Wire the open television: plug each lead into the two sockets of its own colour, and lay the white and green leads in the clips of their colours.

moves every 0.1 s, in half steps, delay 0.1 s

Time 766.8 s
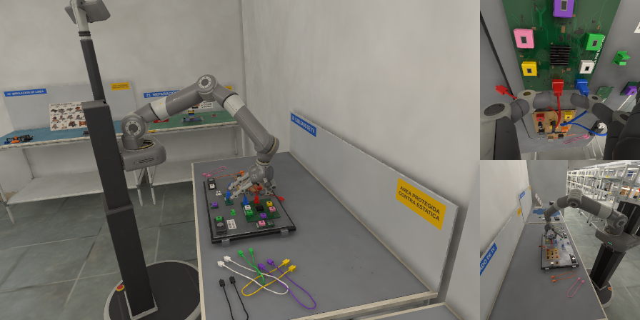C521 R510658554483595525403488480029t500475658i530624657m500527661r470624657e462542597

R517406492498488501500m500496499
R523406507496480501500
R528416517493470500500m500499500
R532440526490458500500
R535466529490446500500
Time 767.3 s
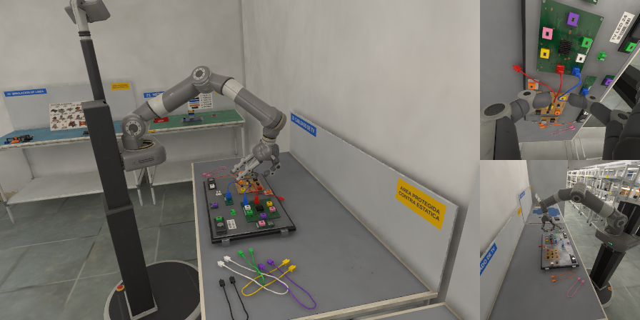C521 R516634555479596517408487462026t500475658i530624657m500523660r470624657e457532597

R537486532489436498500
R538498534486432495500
R538500534487432492500
R537502532486432491500
R535512529487436490500
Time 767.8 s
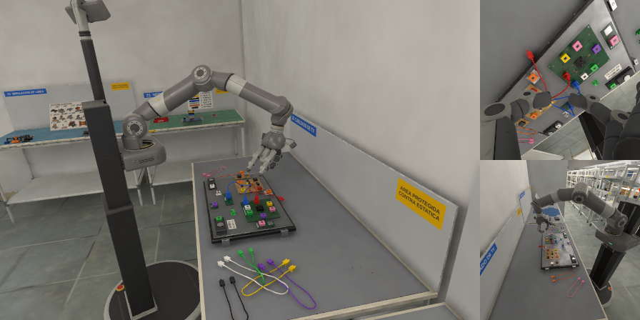C521 R527631563480598492447482417026t500475658i530624657m500523660r470624657e456532606

R532526529490442490500
R531550527494452492500
R527576522497464492500
R524600519497474492500
R520610517498482494500
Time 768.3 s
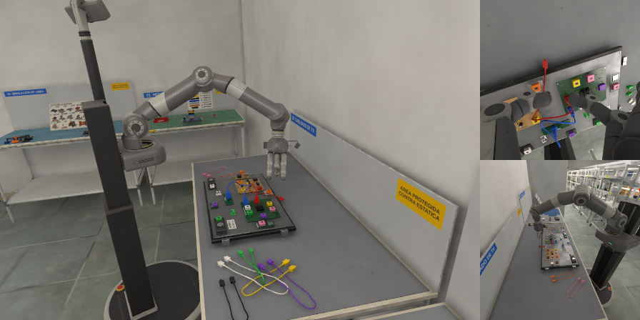C521 R535645570494597479489478403026t500475658i530624657m500523660r470624657e455533614

R515604514499486496500
R512586509499490496500
R506558505
R502532503500500497500
R500514500
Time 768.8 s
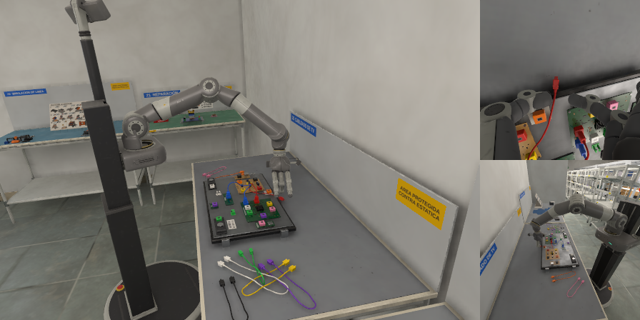C521 R539667573499597477499477403026t500475658i530624657m500523660r470624657e461547615

R499504498502500499500
hold
R500498500
hold
hold
R500512500500498500500
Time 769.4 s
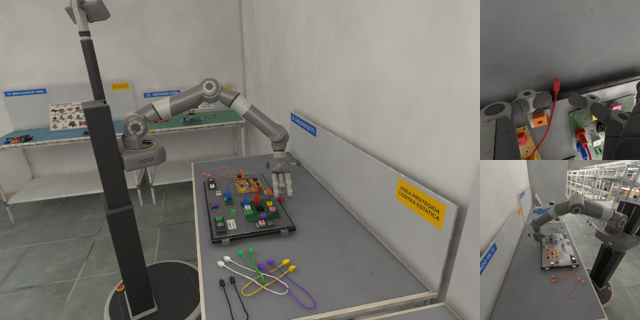C521 R539668573499597478499478403026t500475658i530624657m500523660r470624657e461547615

R499524498
R499530498500498500500
R502528499
R500524500
R500518500
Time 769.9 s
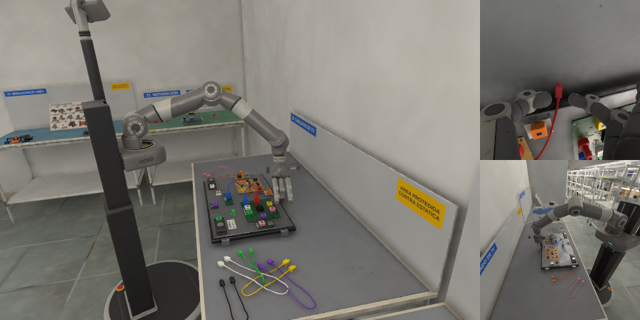C521 R539675572500597477500477403026t500475658i530624657m500523660r470624657e462551614

R499510498
R499504498
hold
hold
Rt500505500m500495500
hold
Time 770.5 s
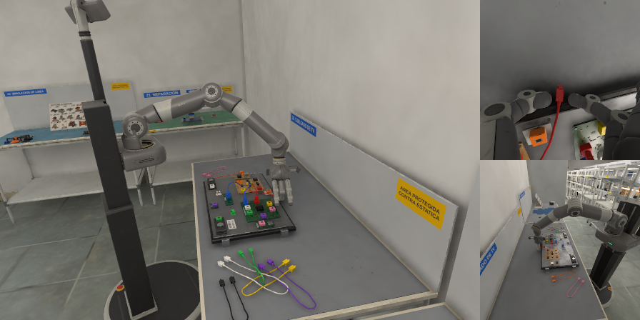C521 R539677572500597478500478403026t500475658i530624657m500523660r470624657e463553614

Rm500495500
Rt500503500m500495500
Rt500503500m500495500
Rt500503500m500495500
Rt500504500m500495500
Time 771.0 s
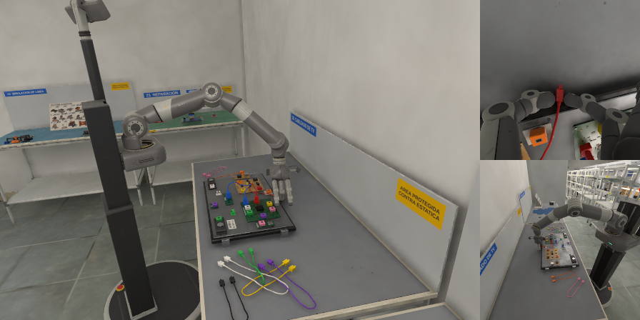C521 R539677572500597478500478403012t500480658i530624657m500516660r470624657e463553614

Rt500504500m500495500
Rt500500499i500500501m500498498r500500501
Rt500502498i500497503m500494496r500495504
Rt500504496i500493506m500491493r500493506
Ri500493506m500491495r500490508
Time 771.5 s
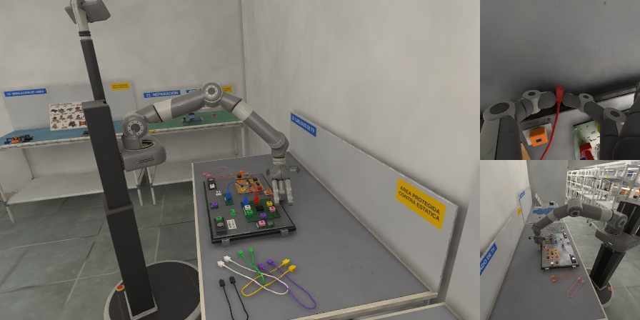C521 R539677572500597478500478403008t500482658i530623658m500513660r470622660e463553614

Rt500506497i500492506m500491495r500493506
Ri500492506m500491496r500495503
Ri500492506r500497502
Ri500492505r500497502
Ri500492505r500493504
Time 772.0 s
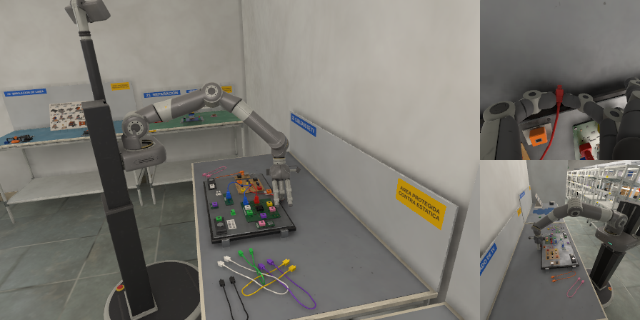C521 R539677572500597477500477403007t500482657i530611668m500513659r470610669e463553614

R498494501i500492505r500495503
R498482501i500492505r500495503
R496468508502496499500i500492505r500495503
R493452518503486500500
R482442536504472502500
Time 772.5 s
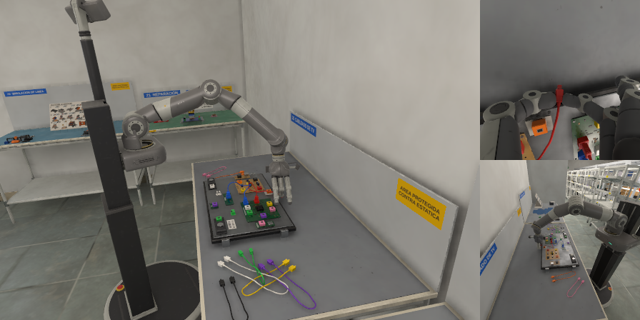C521 R539672573501598478503478402007t500482657i530600674m500513660r470604673e462549615

R472438556506458501500
R462446576508446501500
R453462591509438506500
R450478600509434506500
R450492606509432508500
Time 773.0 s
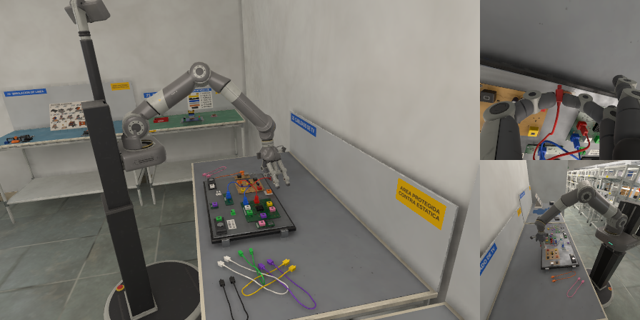C521 R529658593507599487549485414007t500482657i530598676m500513660r470602674e451528617

R449502604507434510500
R450510600507436510500
R458518587506444508500
R468526567505456506500
R480528543504472505500
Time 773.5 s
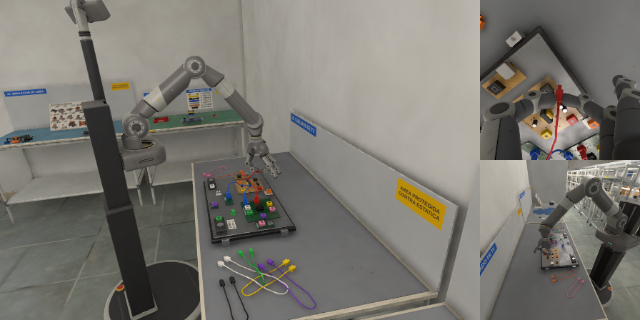C521 R516661620505600497590494456007t500482657i530598676m500513660r470602674e445520618

R490524520502486503500
R496516505
R500506500
hold
R500500500
hold
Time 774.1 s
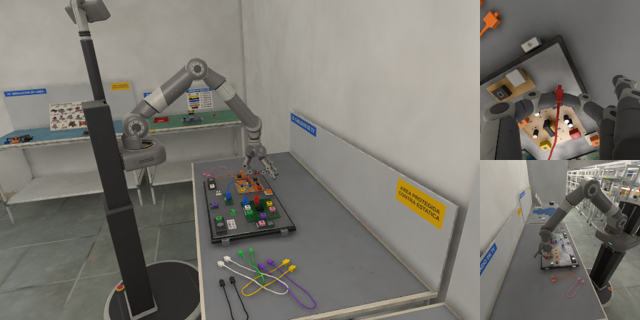C521 R514665624504600498594496466007t500482657i530598676m500513660r470602674e447522618

R499504498509498498500
R499512498521498494500
R499516496521500491500
R499516496
R498514501505500496500
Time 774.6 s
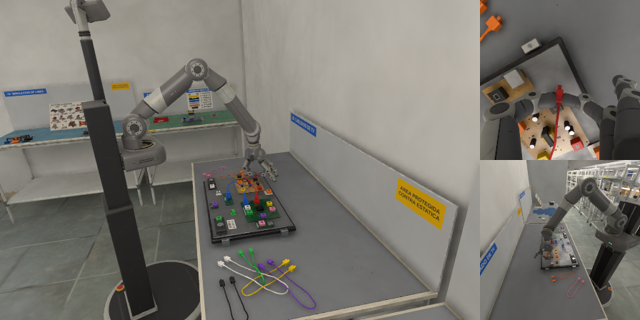C521 R514668624508599510594496466007t500482657i530598676m500513660r470602674e449521609

R498512501509500496500
R499508496520500493500
R501506494527498489500e510502404
R500504497530498487500e508508388
R500502500533498487500e506518375
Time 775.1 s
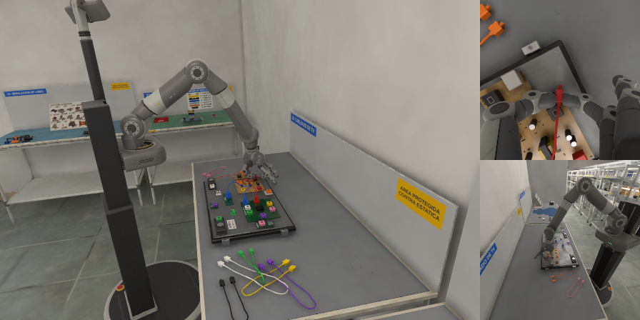C521 R514671624514596525594495466007t500482657i530598676m500512659r470602674e451522595

R499502498534498489500
R499502498534498489500e499544360
R502502499533498487500
R500504500536500488500e487574357
R502502499539500488500
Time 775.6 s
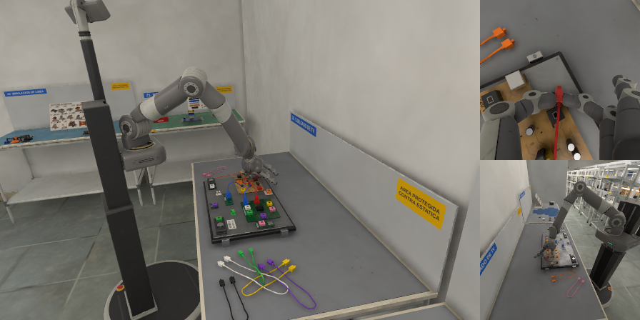C521 R514670625523582552594495466007t500483657i530598676m500512659r470602674e451531561

R502502499539498485500
R502502499533498487500
R502502499524500492500
R501504502514500495500
hold
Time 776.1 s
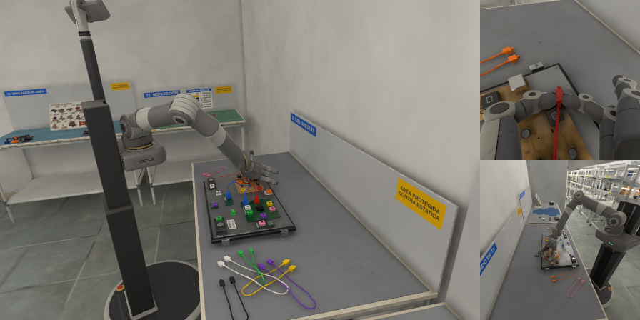C521 R514670625530563572594495466007t500483657i530598676m500512659r470602674e444553532

hold
hold
R500504500506500498500
R500504500510500497500
R500504500512498496500
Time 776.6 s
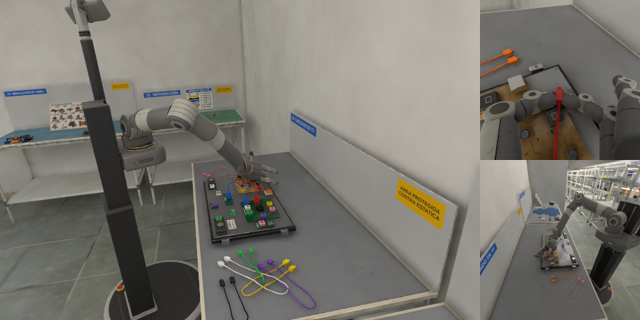C521 R514670625531559574594494466007t500483657i530598676m500512659r470602674e443557529

R500506500510498497500
R500506500506500498500
hold
hold
hold
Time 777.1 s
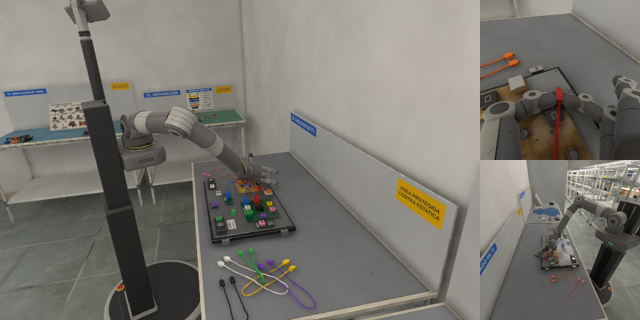C521 R515670625532554578594494466007t500483657i530598676m500512659r470602674e440563525

R501488502t500507497i500502498m500487493
R501468502t500513493i500504497m500477485r500502498
R500442500498502504500t500521487i500503498m500467474r500502499
R498424494494504509500i500499500r500499500
R500430490491506522500t500522487i500496502m500467475r500496502
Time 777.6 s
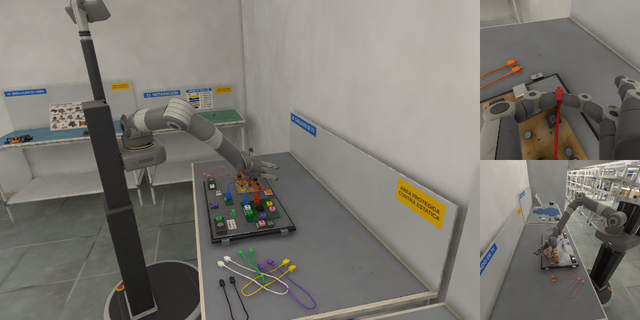C521 R515661625532556577593496464006t500483657i530601674m500512659r470603673e439556526

R500446487490506533500i500495502m500467474r500497501e511376594
R503450488488506537500r500496502e509394598
R502456483478510537500e502402602
R499464476464514532500i500499501m500466473r500496502e495404616
R499474473453516528500e490414626
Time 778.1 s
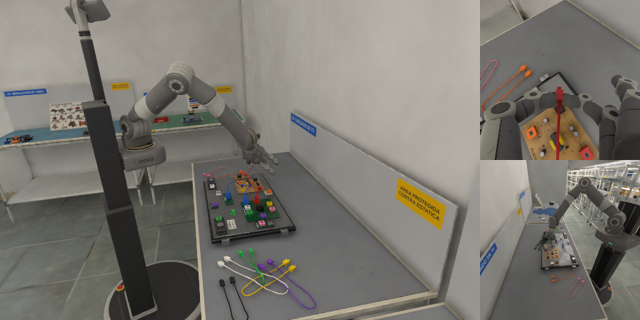C521 R515647620518574564588517455005t500484657i530595676m500512659r470598675e440525548

R501486474450518523500e490432626
R501494474449520519500e493452620
R501498472450524517500e495468612
R501498469452528516500e499482601
R500500467452530519500e509500591
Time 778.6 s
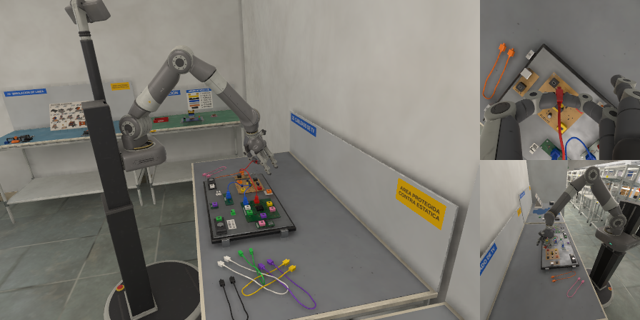C521 R514644612510597523573509432005t500484657i530595676m500512659r470596676e438509579

R505500464454534525500
R507502462460534533500
R505502464466532538500
R503506465471532542500
R505512466477530543500
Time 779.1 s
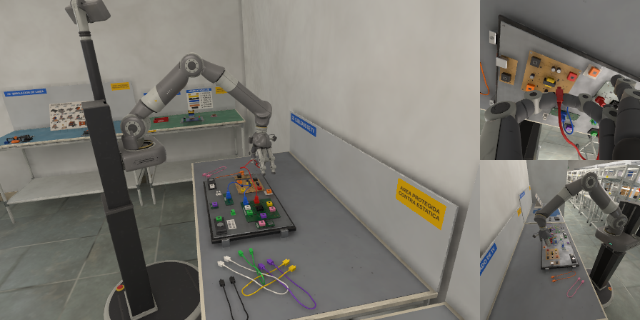C521 R514644601482598489547499412005t500484657i530595676m500512659r470596676e445516599

R505520466481526542500
R503534468485524539500
R501554472488520534500
R499568476492514526500
R500570483495508516500
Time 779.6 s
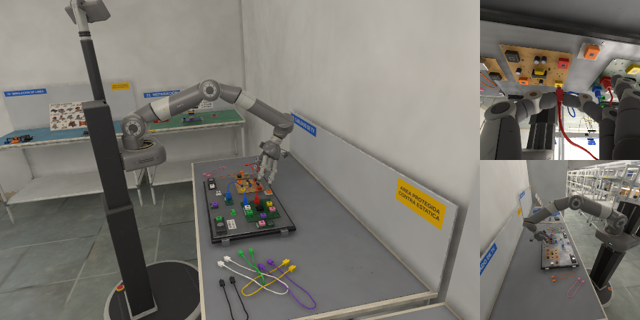C521 R514652593447584484526498403005t500484657i530595676m500512659r470596676e462545602

R498554491498504507500
R496534495
R499516498
hold
hold
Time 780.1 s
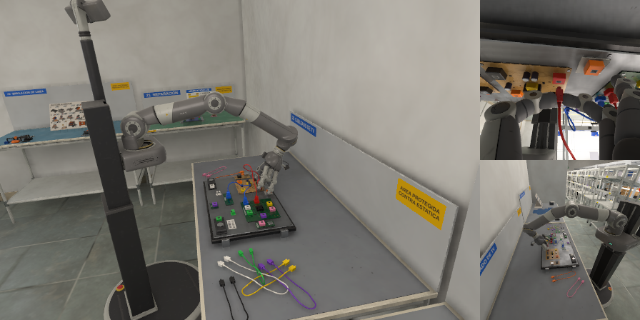C521 R514662591443580485523498403005t500484657i530595676m500512659r470596676e467560601

hold
Ri500508496r500509495
Ri500521487r500521487
Ri500521487r500521487
Ri500520486r500520486
Ri500515489r500514489
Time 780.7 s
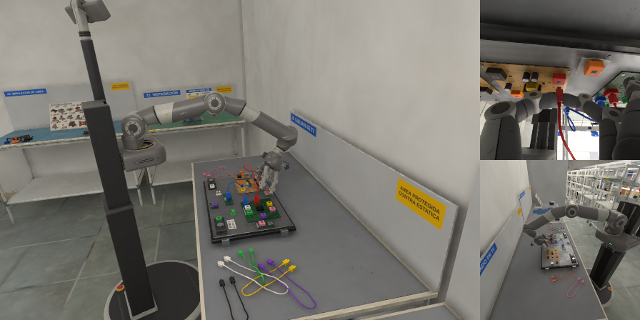C521 R514662591443581485523498403005t500484657i530614665m500512659r470614665e467560601

Ri500510492
hold
Ri500502498r500502498
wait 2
R501506502497502500500
R502510503495506496500
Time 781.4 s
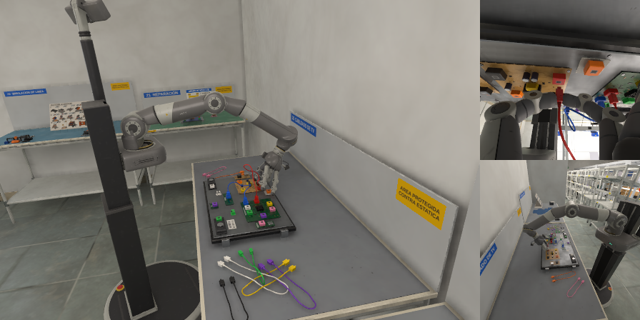C521 R514662591443581485523498403005t500484657i530626656m500512659r470626656e467560601

R501510502
R500506500
R499506498
R497506500
R499506498
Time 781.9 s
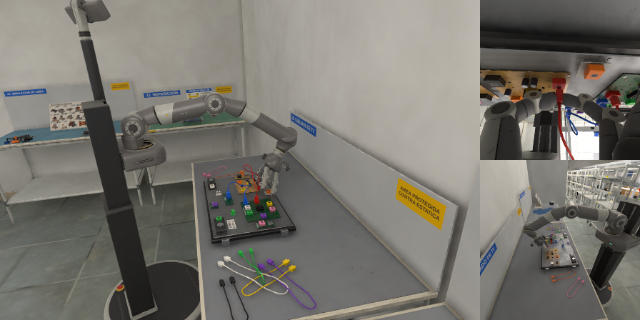C521 R514665592443581485521496402005t500484657i530626656m500512659r470626655e467561602

R499506498
hold
R500506500
hold
hold
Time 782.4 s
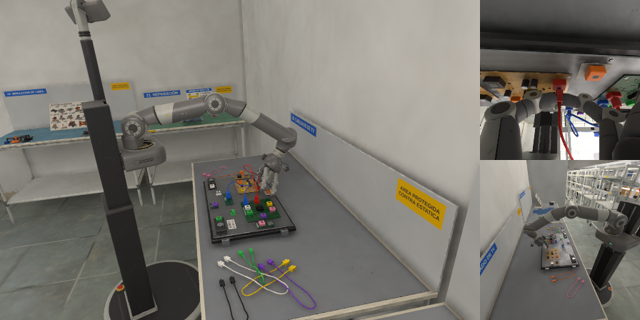C521 R514665592444581484521496402005t500484657i530626656m500512659r470626655e467561602

R496516498
R493526498
R495524496
hold
hold
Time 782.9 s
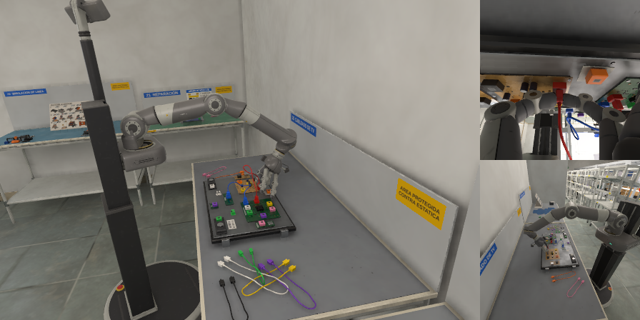C521 R514667592444581485521496402006t500484657i530626656m500512659r470626655e467562601

R496512498
R496506498
R499502498500500500500
R499498498
R499496498
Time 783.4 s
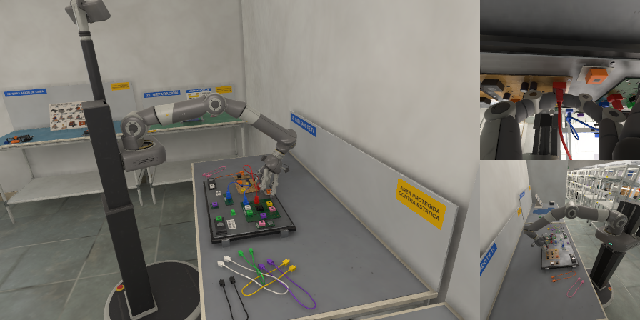C521 R514667592444582485521496402005t500484657i530626656m500512659r470626655e467561601

hold
hold
Rt500511494m500481488
Rt500500499m500499500
Rt500498500m500501500
Rt500497500m500502500
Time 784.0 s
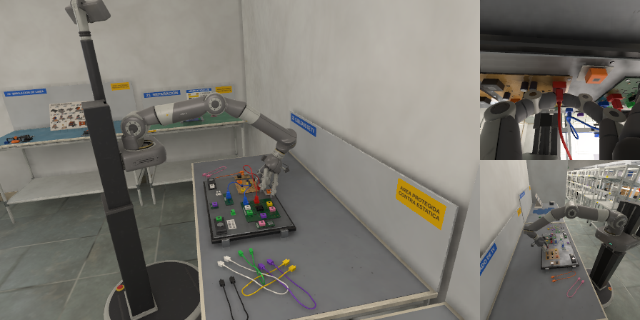C521 R514667592444581485521496402007t500483657i530626656m500513660r470626655e467561602

Rt500497500m500503500
Rt500493500m500509500
R500500500t500491500i500499501m500509500r500499501
Rt500495500
Rt500498500m500503500
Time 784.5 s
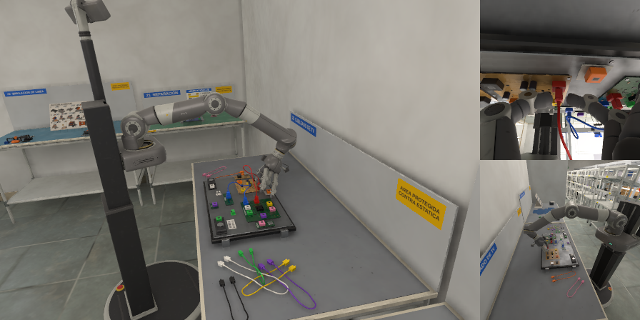C521 R514666591444581485521496402024t500475658i530626656m500522660r470626656e467561601

Rt500501500
hold
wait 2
R510488503
R519474506
R526456505
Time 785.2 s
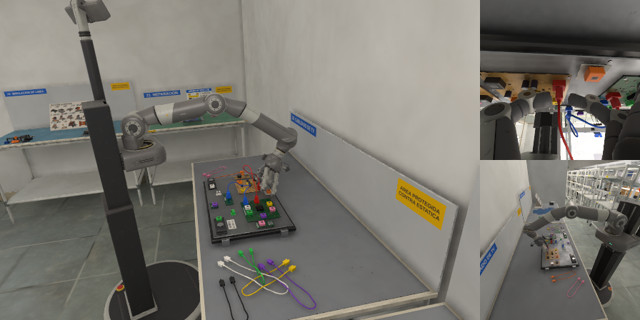C521 R515665592444582485521496402025t500475657i530625656m500523660r470625656e467561602

R528440507499498498500
R523420507499494496500
R516404508501490494500
R505392506502486489500e472402506
R496392508502480486500e459384509
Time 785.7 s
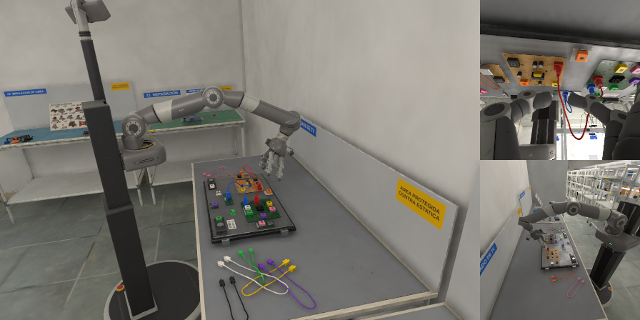C521 R521644594449584482526495404025t500475658i530625656m500523660r470625656e465554603

R489410518501470492500e457406520
R486438531499458498500e462434529
R481468542500446500500
R476486548503436500500
R473494551504432499500
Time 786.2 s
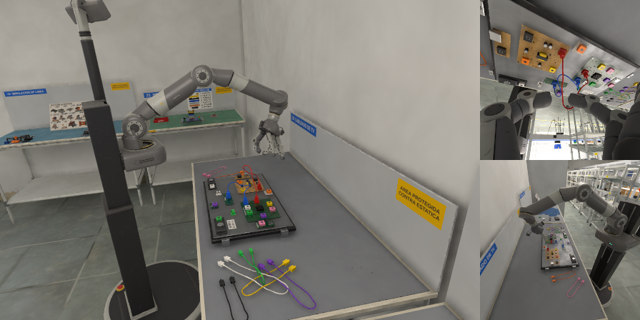C521 R518626601464587466561494421025t500475657i530625656m500523660r470625656e454529609

R474498552506430495500
R475500549508430494500
R472498549511432494500
R472498549513432498500
R473498548512430499500
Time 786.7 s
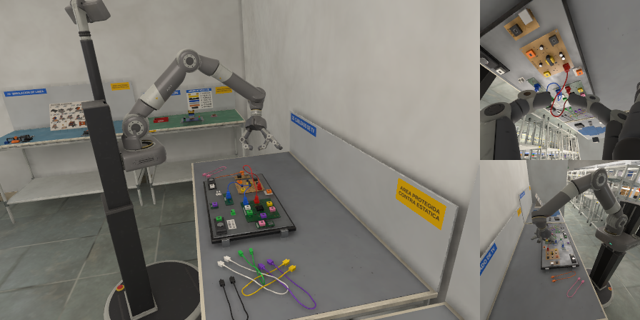C521 R511626615495591459597495476025t500475657i530625656m500523660r470625656e438511614

R475498547513430500500
R473498548514432502500
R475500547514432502500e466468468
R477500545512432503500e472474466
R478498544512432506500e479480469
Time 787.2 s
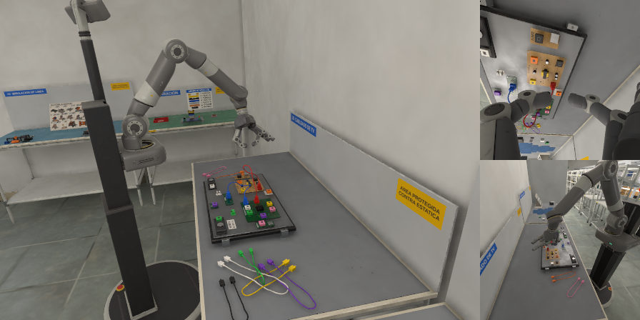C521 R505626628517595475590495542025t500475657i530625656m500523660r470625656e426500608

R477498545510432507500e486484468
R477500545510432510500e493490468
R479500546508432511500e501498469
R479500546507430512500
R479500546507432512500
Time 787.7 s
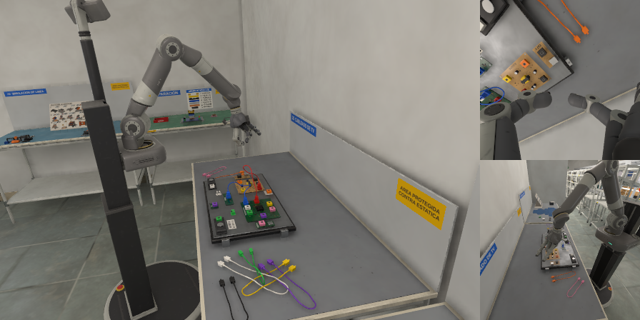C521 R498625642519598496544495589025t500475657i530625656m500523660r470625656e422496600

R481500547505432514500
R482502546502432513500
R482508546501434512500
R483516543500438513500
R485540534498448511500
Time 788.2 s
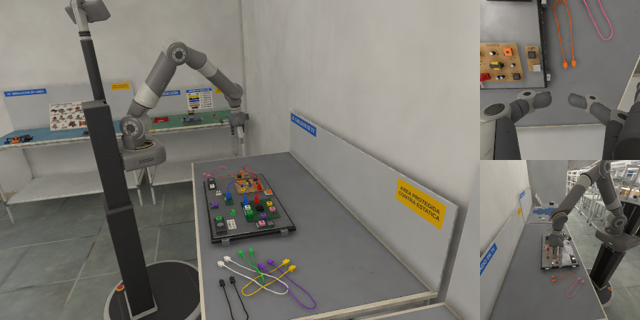C521 R492626655506600507481495598025t500475657i530625656m500523660r470625656e429500594

R491566524499460508500
R495594514498470504500
R498612507500480503500
R498618507501484502500e561570514
R500616503500486500500
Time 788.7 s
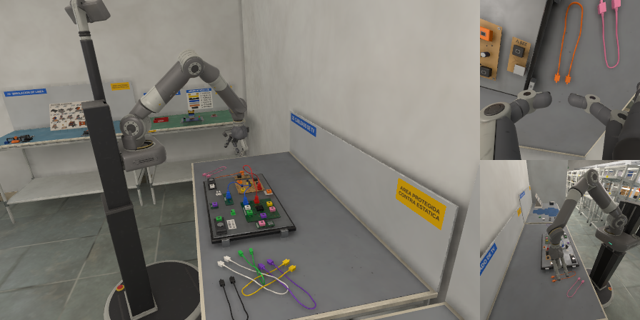C521 R490650660498600506451494587025t500475658i530625656m500523660r470625656e444514597

R498602501500488500500
R498584501500492500500
R498556501500496500500
R499530498
R500512500
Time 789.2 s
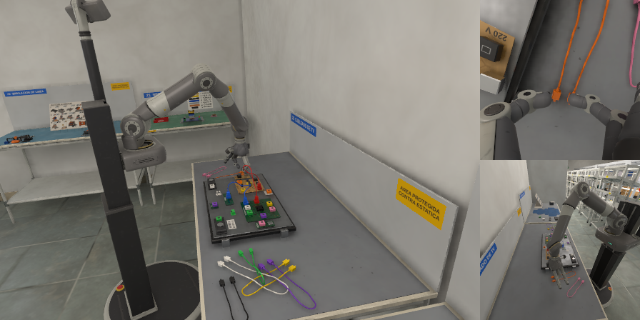C521 R490673661496600505444494583025t500475658i530625656m500523660r470625656e455530602

hold
hold
hold
hold
R499512498500496500500
R497524500
